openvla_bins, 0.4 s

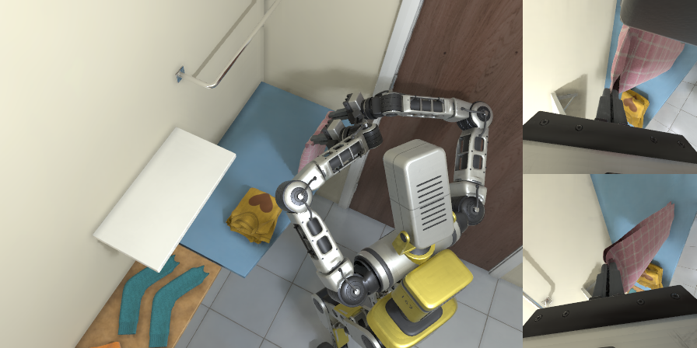R 237 -191 1534, -73 8 68, 53 70 48, 2. L 173 -110 1487, -66 -1 75, 53 70 48, 2. Base. Camera 1554, 0 -50 -86

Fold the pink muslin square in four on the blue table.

129 132 133 128 127 127 0 130 132 132 128 127 127 0 128 128 128
